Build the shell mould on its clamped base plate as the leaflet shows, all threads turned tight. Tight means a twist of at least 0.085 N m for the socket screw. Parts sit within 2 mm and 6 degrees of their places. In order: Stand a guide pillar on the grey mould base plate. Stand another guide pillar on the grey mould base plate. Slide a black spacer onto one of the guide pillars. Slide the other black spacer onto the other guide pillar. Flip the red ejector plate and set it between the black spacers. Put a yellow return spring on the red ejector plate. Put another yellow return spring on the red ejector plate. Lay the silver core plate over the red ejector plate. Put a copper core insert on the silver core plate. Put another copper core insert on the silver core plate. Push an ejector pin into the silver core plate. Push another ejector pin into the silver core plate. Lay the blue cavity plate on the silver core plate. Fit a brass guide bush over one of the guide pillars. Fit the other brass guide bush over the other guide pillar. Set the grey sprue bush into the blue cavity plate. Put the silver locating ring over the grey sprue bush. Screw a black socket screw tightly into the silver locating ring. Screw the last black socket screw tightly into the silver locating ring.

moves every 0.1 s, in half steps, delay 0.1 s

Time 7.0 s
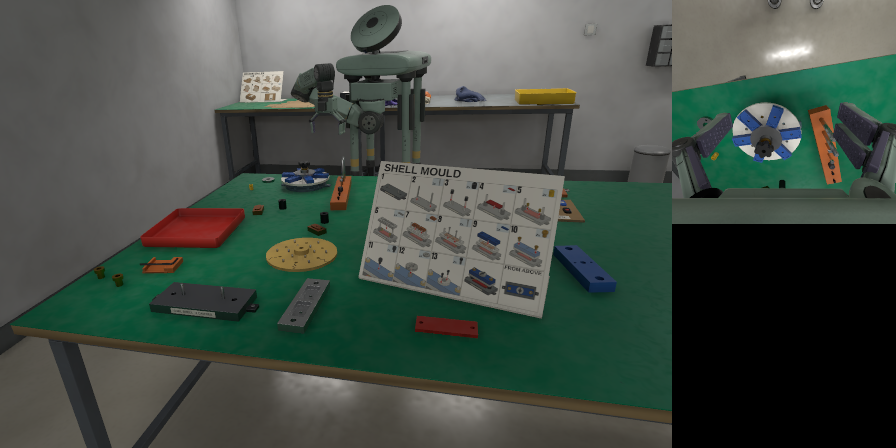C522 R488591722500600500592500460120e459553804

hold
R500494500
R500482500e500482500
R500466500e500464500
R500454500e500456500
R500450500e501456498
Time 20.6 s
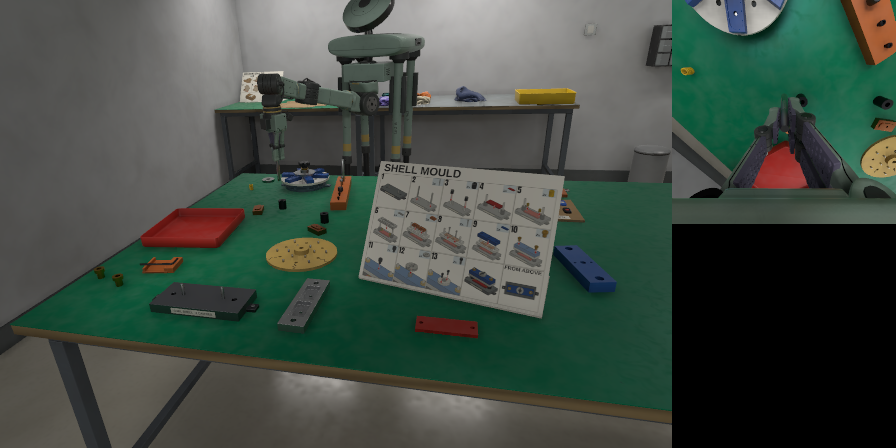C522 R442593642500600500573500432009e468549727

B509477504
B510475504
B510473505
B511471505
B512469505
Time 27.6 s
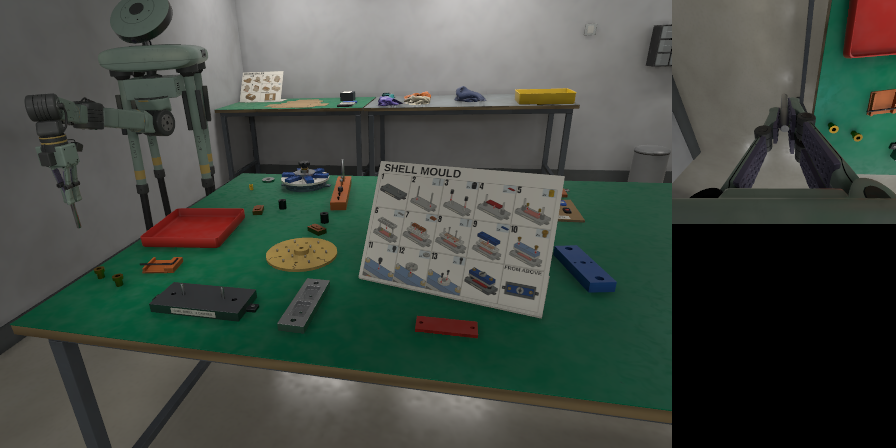C522 R311593544500600500598500480009e289549630

B561461549
B561460550
B559462548
B558462547
B555464544
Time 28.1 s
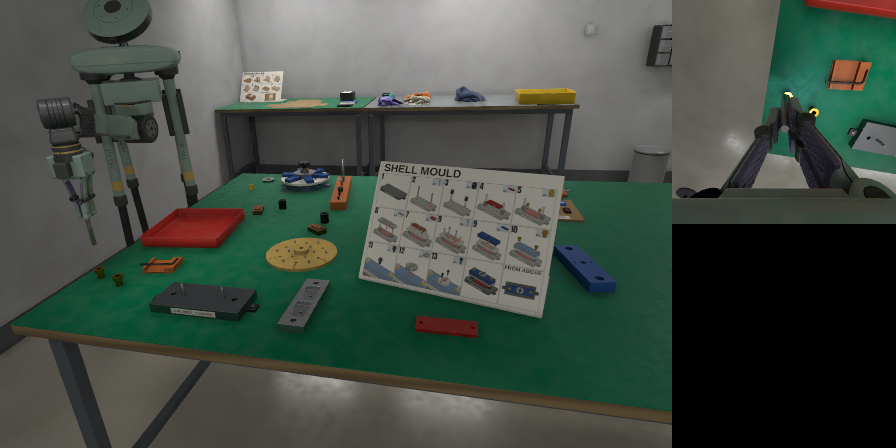C522 R338593513500600500600500499009e300549594

B554465544
B551467541
B546470537
B543472535
B538474532
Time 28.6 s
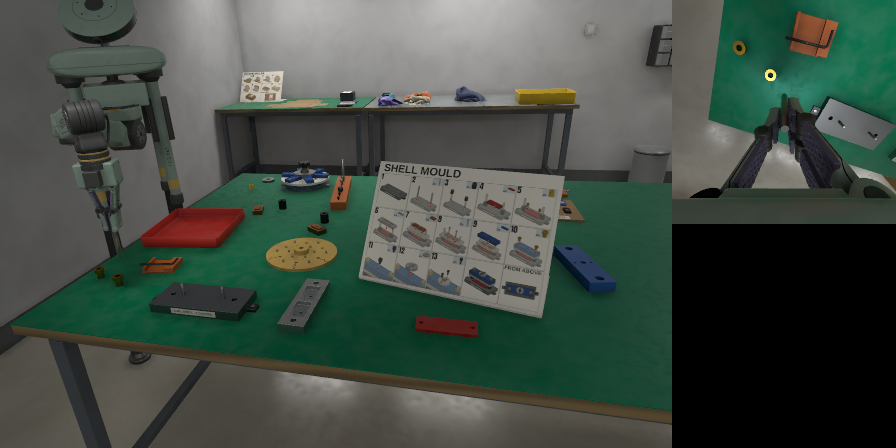C522 R366593491500600500599500514009e316549564

B534477528
B529480524
B523484519
B518488515
B513491510
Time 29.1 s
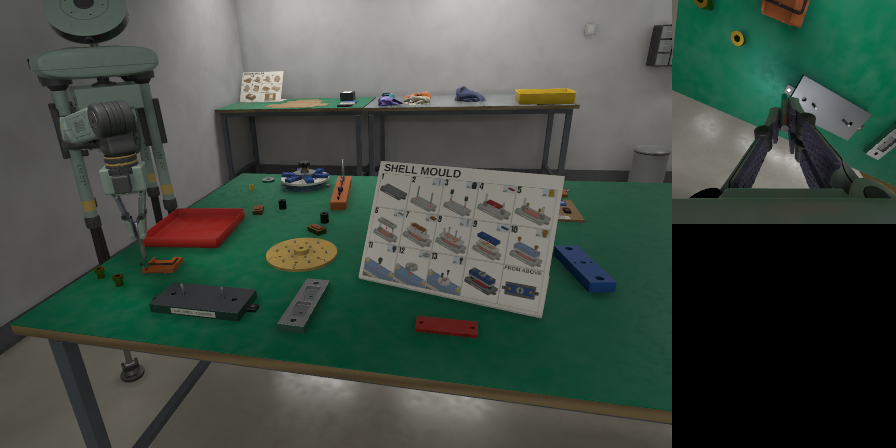C522 R385593479500600500597500524009e328549548

B507495505
hold
hold
hold
hold
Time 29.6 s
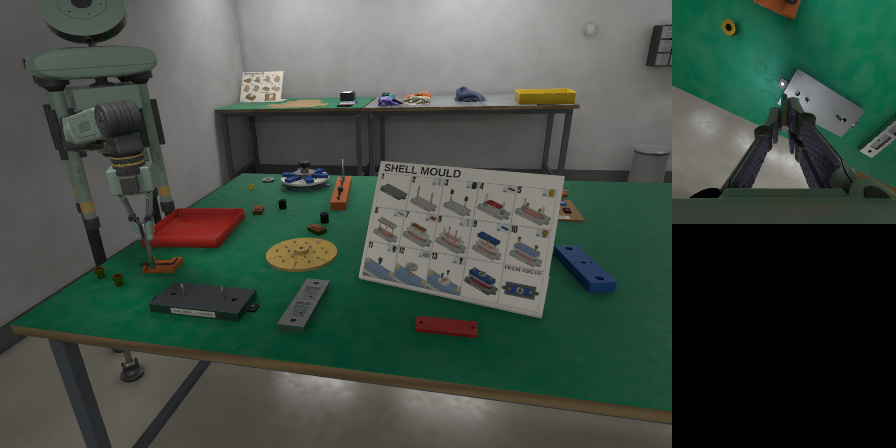C522 R389593477500600500596500526009e330549544

hold
hold
hold
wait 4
R510508498
R520518497
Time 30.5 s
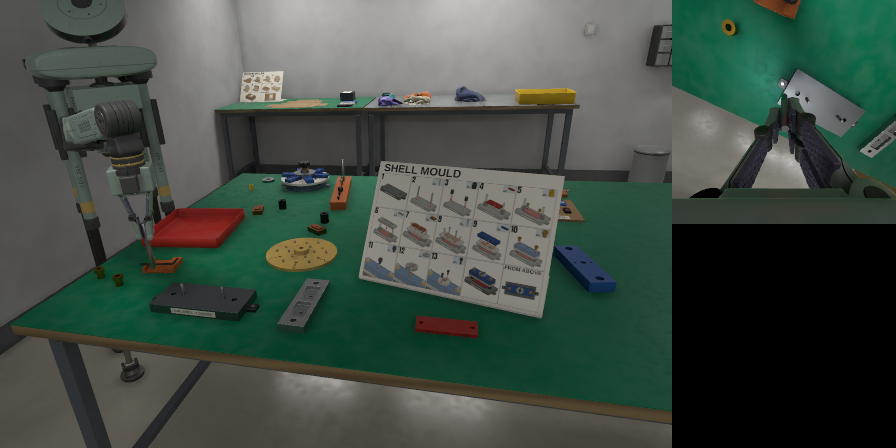C522 R389593477500600500596500526009e330549544

R531530496500498500500
R536536497500496500500
R533532497
R524522497
R513520498
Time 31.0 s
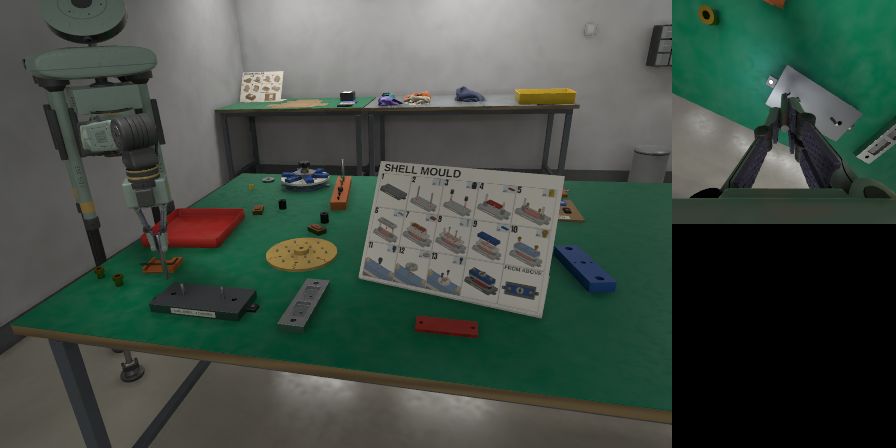C522 R397600476500600500596500528009e341553546

R504522500
R500526500
R500528500
R500526500
R500520500
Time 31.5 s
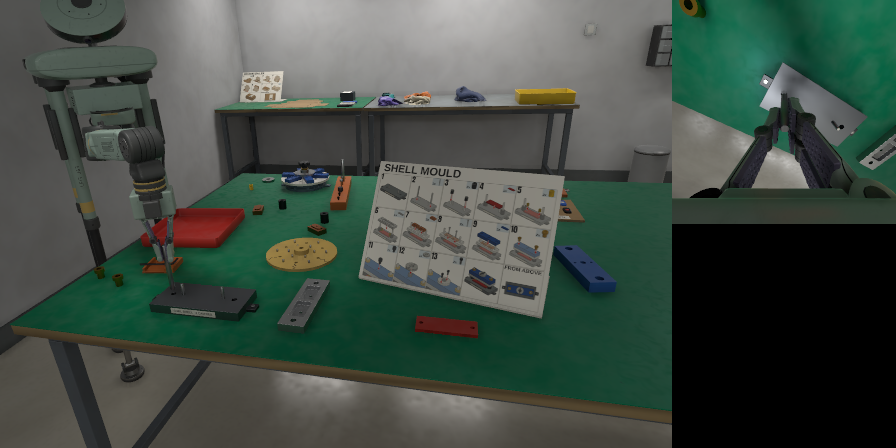C522 R398607476500600500596500528009e342557546

R498510499
hold
R500500500
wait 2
R502508501
R500514500
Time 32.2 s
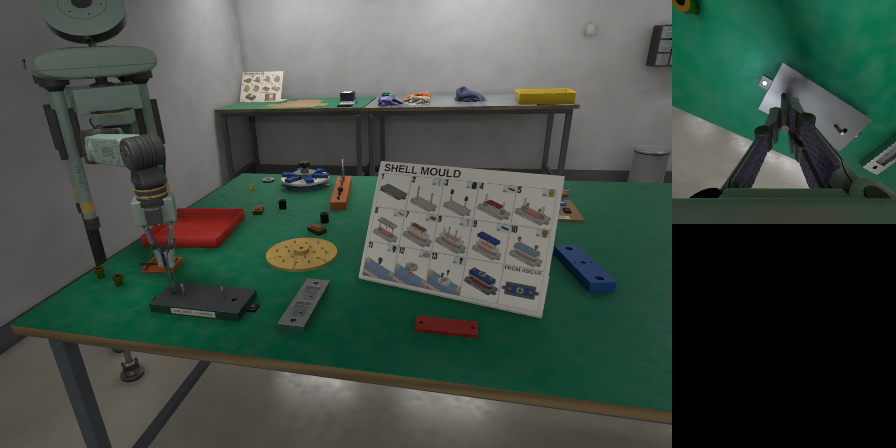C522 R398610476500600500596500528009e341558545

R500516500
R500514500
hold
hold
hold
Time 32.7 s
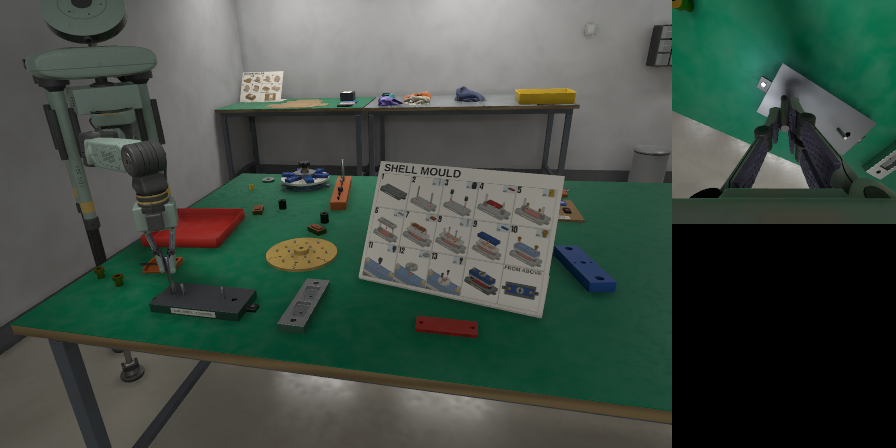C522 R398613476500600500596500528009e340560545

R500504500
hold
R501506498
hold
hold
R500500500
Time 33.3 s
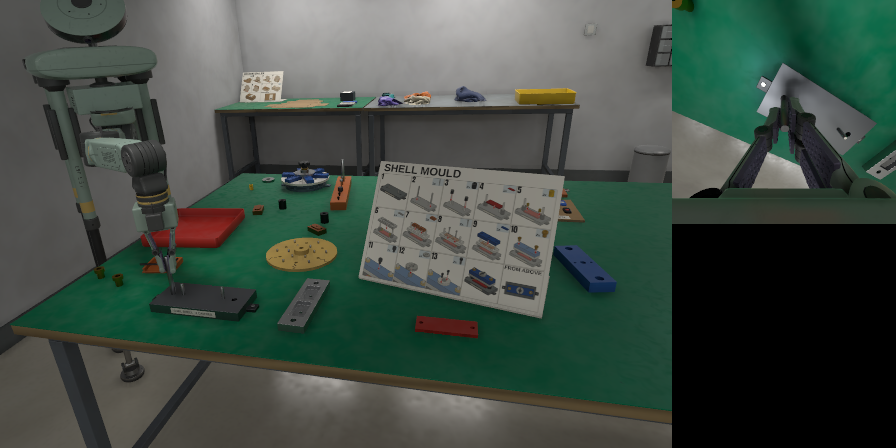C522 R398613476500600500596500528009e340560545

hold
hold
hold
R500502500500500500513
hold
R500504500
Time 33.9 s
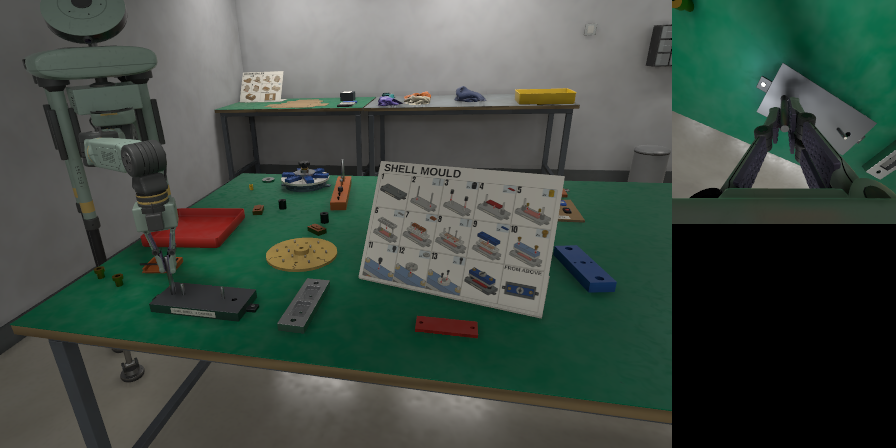C522 R398614476500600500596500528011e340560545

R500504500
hold
hold
R500498500
R500486500500502500500
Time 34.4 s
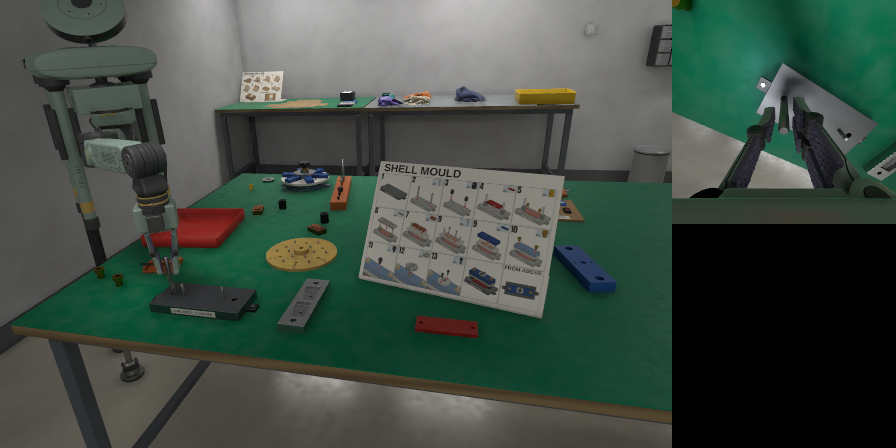C522 R398614476500600500596500528022e339560545

R502468501
R506444506500504500500
R510428515500504500522
R530438541500508500500
R554466570500512500500
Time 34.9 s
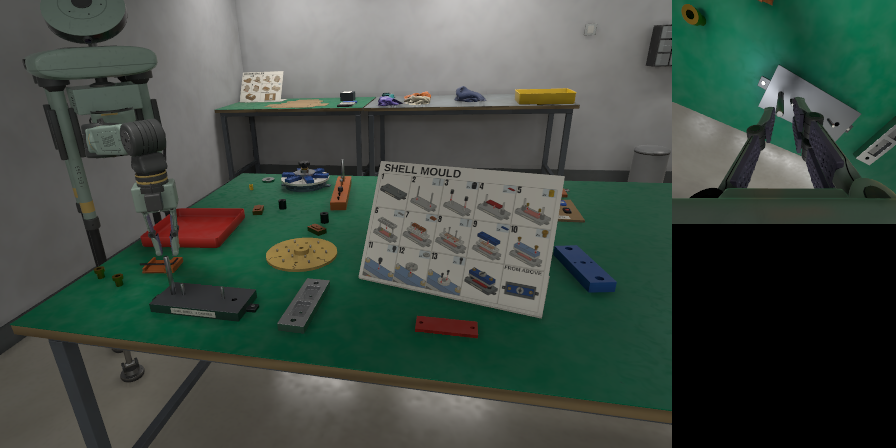C522 R400601479500600500597500524024e342555546

R560488575500512500500
R554496570500510500500
R541500551502506501500
R529502536
R515502519
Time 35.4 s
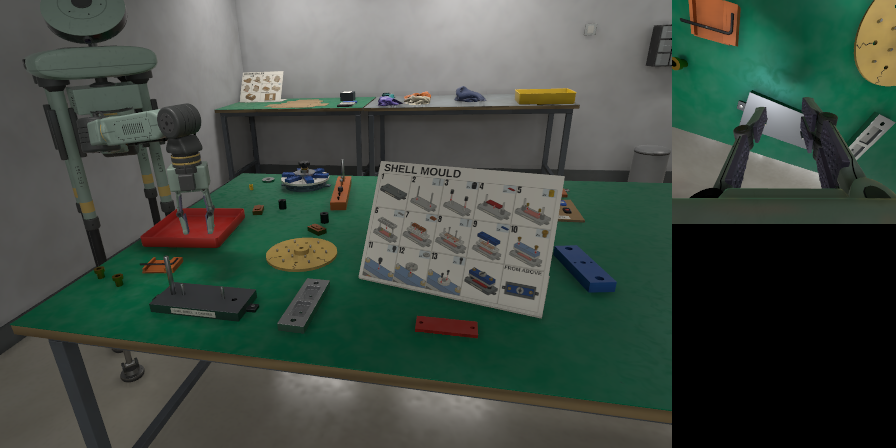C522 R414598496500600500599500516044e340551547

R503502506
hold
hold
hold
B500499503
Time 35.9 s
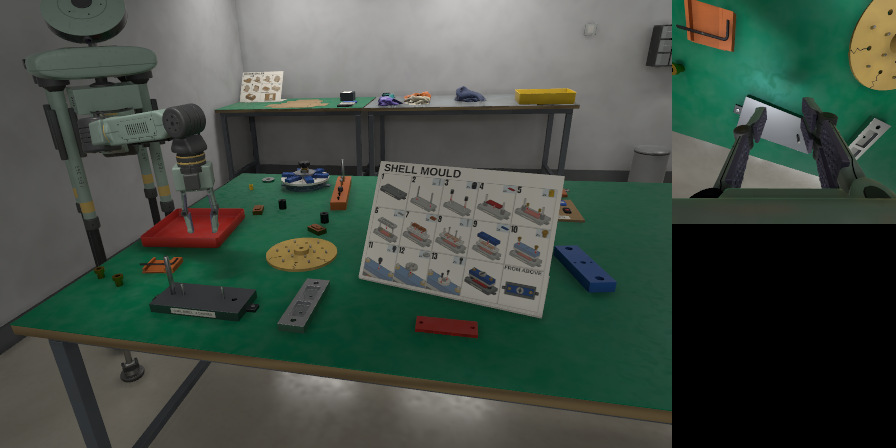C522 R415599498500600500599500516044e340551547

B501498510
B502497519
B503495528
B503494536
B504492544
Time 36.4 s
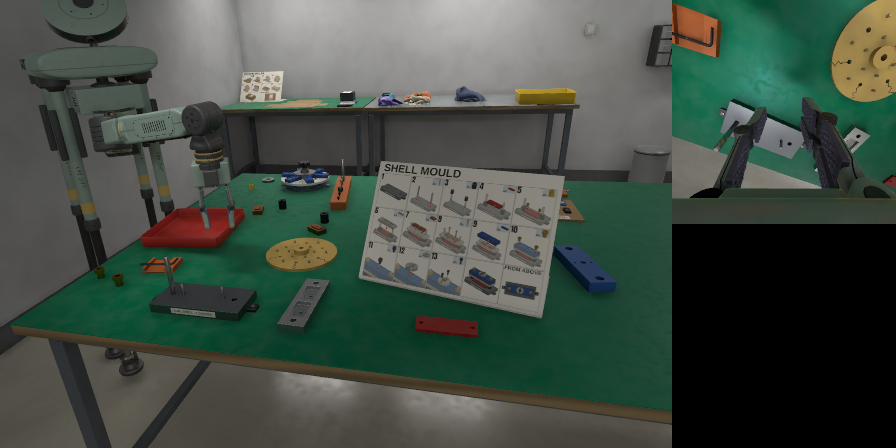C522 R426599505500600500597500523044e346551549

B505491551
B506489558
B507489563
B507488568
B507487573
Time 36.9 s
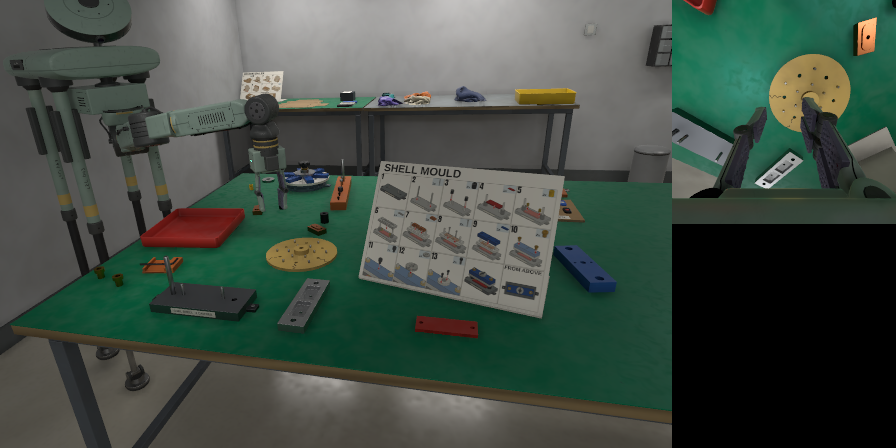C522 R456598535500600500590500543044e368551560

B508487576
B509487579
B508487577
B508486579
B508486578
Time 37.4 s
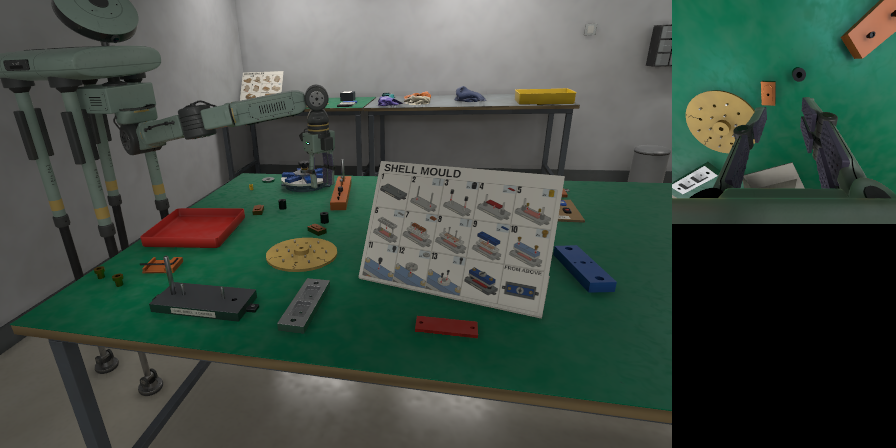C522 R487599584500600500574500567044e395551582

B508487574
B507488573
B507488568
B506489562
B506490556
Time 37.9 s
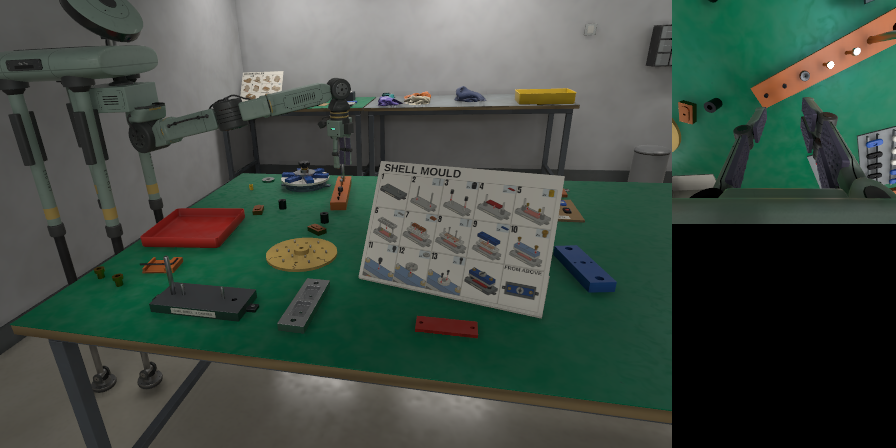C522 R501598637500600500553500585044e414551611

B505491550
B504492543
B503494534
B503496525
B502497517
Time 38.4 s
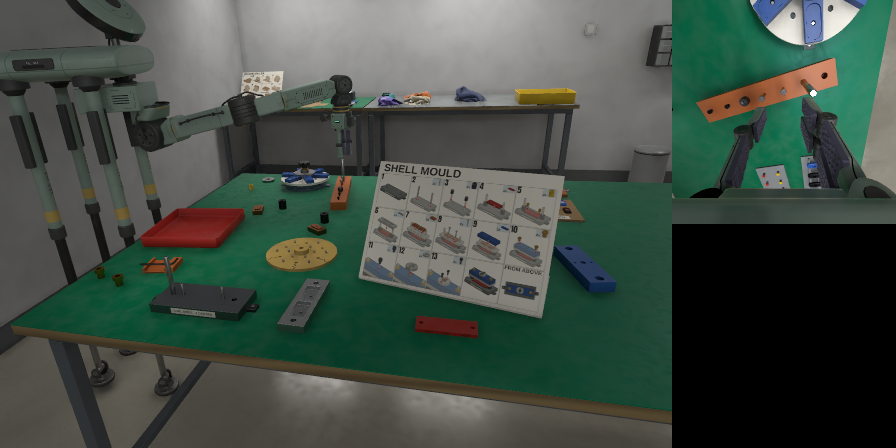C522 R503598670500600500538500592044e421551632

B501498509
hold
hold
hold
hold
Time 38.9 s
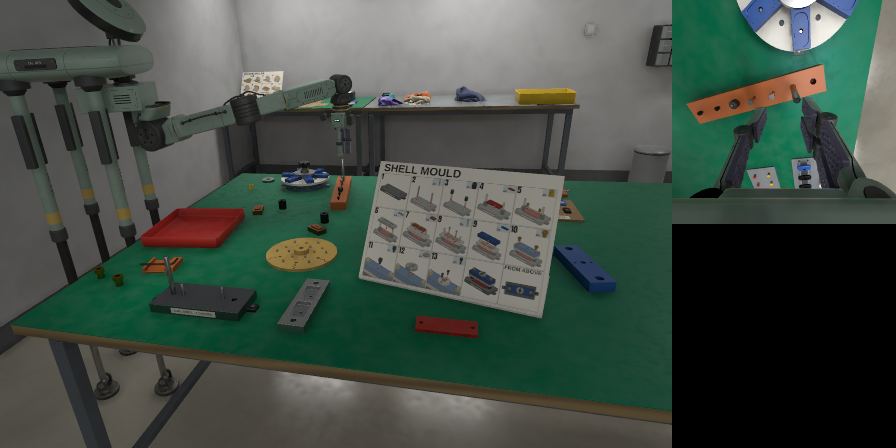C522 R502599674500600500536500593044e422551635

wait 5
R498508512500500500482
R497522526
R497544526
R498560517
R497556510
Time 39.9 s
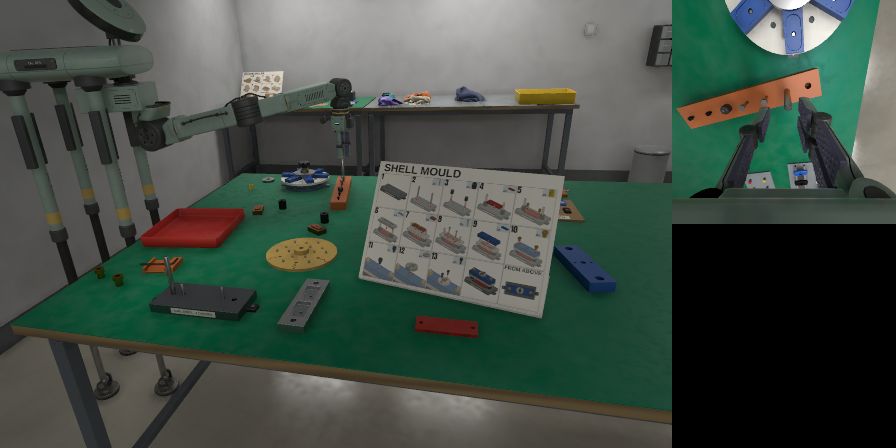C522 R502604678500600500536500593032e423553636

R500542504
R500524500
R501510498
hold
hold
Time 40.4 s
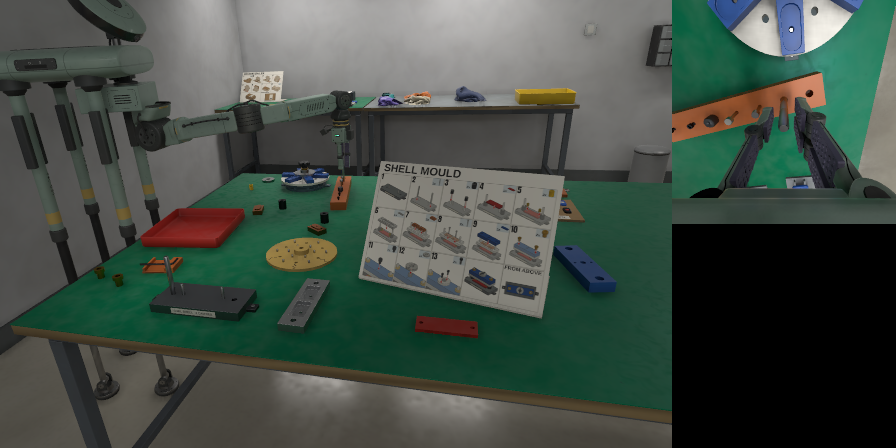C522 R502613680500600500536500593026e424558635

R500500500500498500474
hold
hold
hold
hold
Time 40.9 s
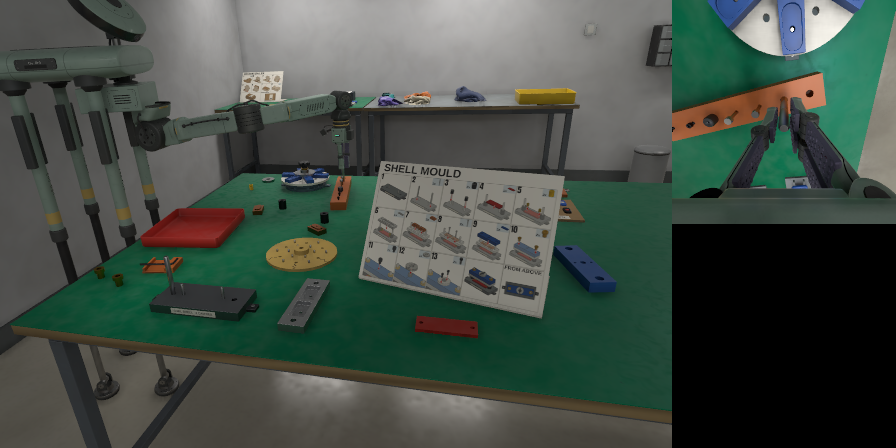C522 R502613679500600500535500594011e424558635

hold
hold
hold
hold
hold
R500488500
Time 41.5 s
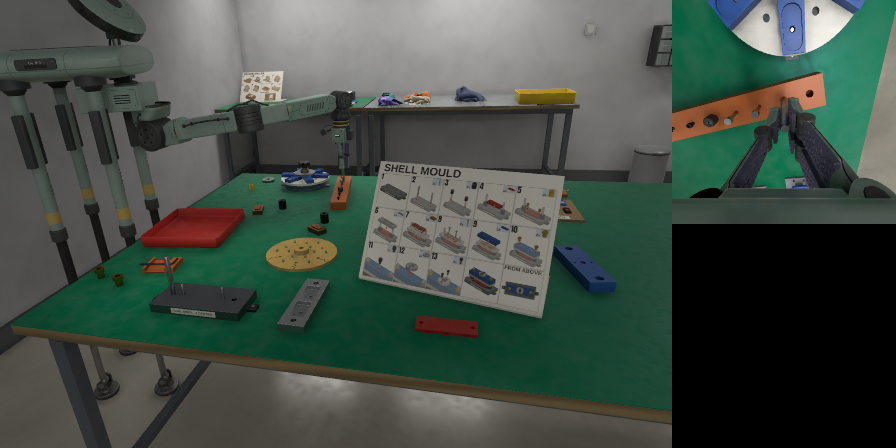C522 R502613679500600500535500594009e424558635

R500476500
R498462499
R499452497
R497438489
R492432477500502500500
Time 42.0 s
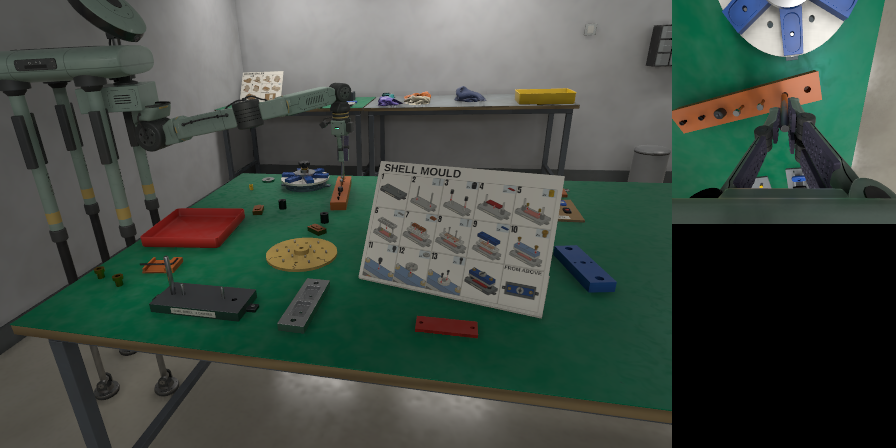C522 R502604679500600500535500594009e423555636

R484440449
R481454422500502500500
R478474397500504500500
R474490384
R471502376501504503500
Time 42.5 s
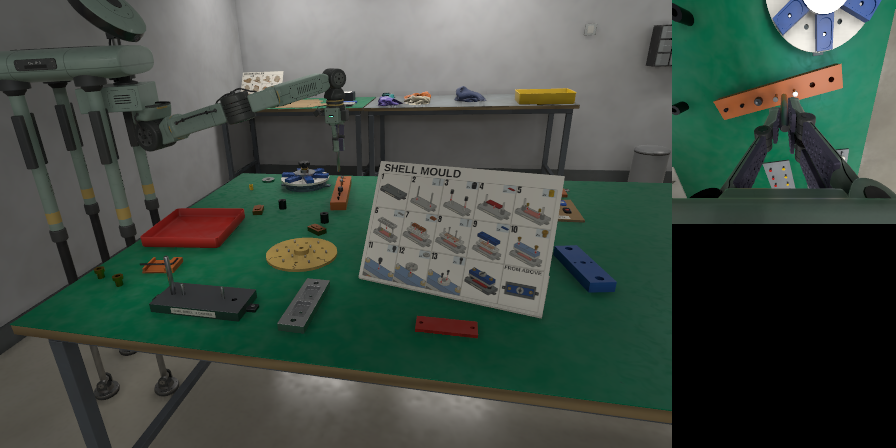C522 R497592660501600500538500593009e418547623

R472506374501504503500
R473508377
R473508377500504500500
R473508377
R475508378499504502500
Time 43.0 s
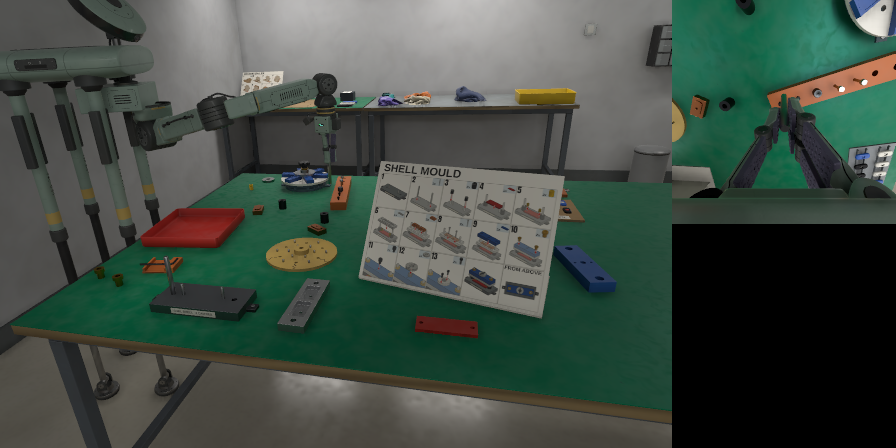C522 R489594625500600501541499591009e405548599

R476508380
R475508387498502499500
R477506399
R483504421
R490504442
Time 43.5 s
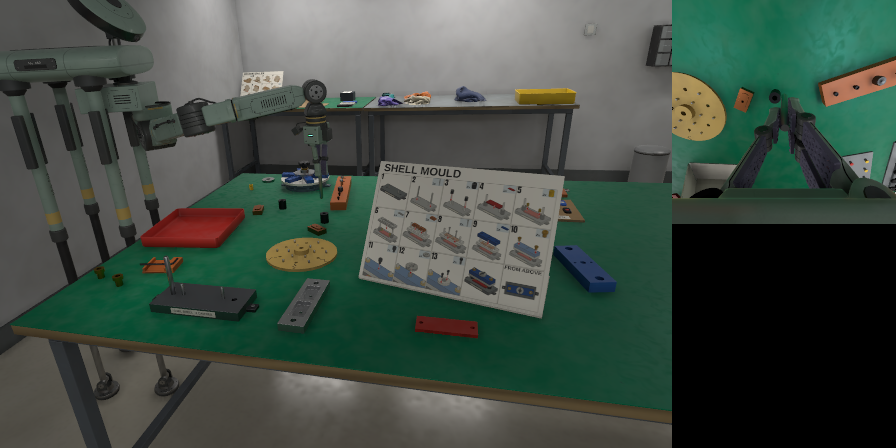C522 R482596595501600500542499591009e394550586

R492504460
R495500479
hold
hold
hold
